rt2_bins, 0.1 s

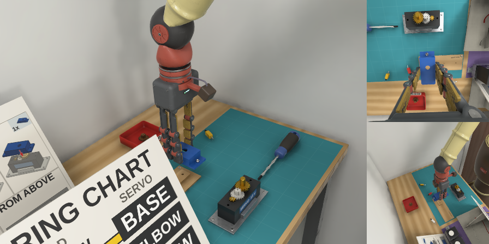R 637 29 108, 0 0 -100, 8 100 0, 41. Camera 238 565 613, 49 -68 -55, -83 -56 -5

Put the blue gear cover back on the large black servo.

0 122 128 131 128 128 147 194
